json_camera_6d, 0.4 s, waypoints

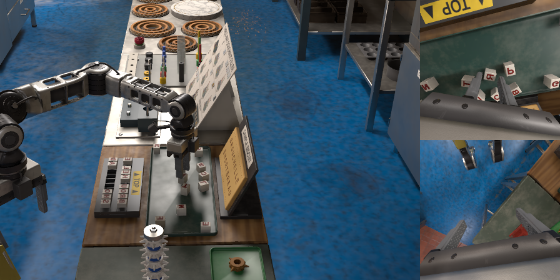R -398 166 1261, -2 86 51, 62 -39 68, 110. L -79 88 1768, -1 86 51, 38 -47 80, 35. Base. Camera 1020, 2 -86 -51
{"right": {"position": [-0.398, 0.166, 1.261], "rotation": [-0.782, -0.327, 0.531, 0.623, -0.388, 0.679], "gripper": 0.110}, "left": {"position": [-0.079, 0.088, 1.768], "rotation": [-0.924, -0.204, 0.323, 0.382, -0.471, 0.795], "gripper": 0.035}, "base": [0.000, 0.000, 0.000]}

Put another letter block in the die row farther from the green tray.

{"right": {"position": [-0.399, 0.167, 1.261], "rotation": [-0.782, -0.327, 0.531, 0.623, -0.388, 0.679], "gripper": 0.110}, "left": {"position": [-0.079, 0.100, 1.775], "rotation": [-0.924, -0.204, 0.324, 0.382, -0.470, 0.796], "gripper": 0.000}, "base": [0.000, 0.000, 0.000]}
